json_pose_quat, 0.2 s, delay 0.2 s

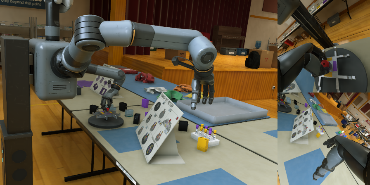R 440 -558 1182, -1 0 -100, 84 54 -1, 96, tips 17 -13 122, 29 106 123, 6 107 125, -18 107 121. L 479 313 905, -1 1 -100, 89 45 -1, 25, tips 17 -25 124, 25 -66 125, 6 -67 125, -14 -43 56. Base. Camera -249 -1249 1425, 51 83 -23, 86 -51 8
{"right": {"position": [0.440, -0.558, 1.182], "rotation": [0.003, -0.479, -0.878, 0.001], "gripper": 0.096, "thumb": [0.017, -0.013, 0.122], "index": [0.029, 0.106, 0.123], "middle": [0.006, 0.107, 0.125], "ring": [-0.018, 0.107, 0.121]}, "left": {"position": [0.479, 0.313, 0.905], "rotation": [0.007, -0.525, -0.851, 0.000], "gripper": 0.025, "thumb": [0.017, -0.025, 0.124], "index": [0.025, -0.066, 0.125], "middle": [0.006, -0.067, 0.125], "ring": [-0.014, -0.043, 0.056]}, "base": [0.000, 0.000, 0.000]}

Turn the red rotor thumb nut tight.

{"left": {"position": [0.479, 0.312, 0.904], "rotation": [0.009, -0.115, -0.993, 0.003], "gripper": 0.033, "thumb": [0.018, -0.021, 0.124], "index": [0.025, -0.071, 0.125], "middle": [0.006, -0.072, 0.125], "ring": [-0.013, -0.042, 0.057]}}
